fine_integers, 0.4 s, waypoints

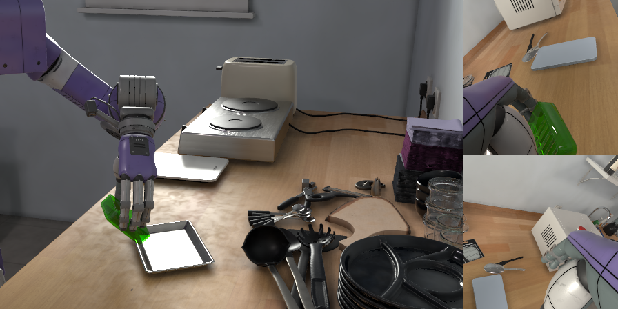R 459 71 1415, 0 0 -100, 100 0 0, 96, tips 15 -12 123, 21 106 124, 4 106 125, -13 107 122. L 371 279 987, -4 -18 -98, -97 23 0, 71, tips 16 -4 125, 21 -89 125, 4 -90 125, -12 -84 122. Camera 1218 -45 1394, -80 52 -32, 54 84 2
45930,7144,141468,-22207,-22199,4,9600,1492,-1202,12307,2112,10563,12425,394,10632,12533,-1256,10667,12163,37111,27922,98676,18528,-23519,1736,7059,1636,-384,12473,2070,-8913,12512,397,-8972,12544,-1228,-8362,12157

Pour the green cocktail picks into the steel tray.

45920,7149,141472,-22208,-22199,5,9600,1492,-1200,12307,2112,10562,12425,393,10631,12533,-1256,10666,12164,37266,28760,98796,17515,-22240,3362,5616,1539,-1584,12473,2113,-8056,12518,406,-8644,12530,-1230,-8341,12155
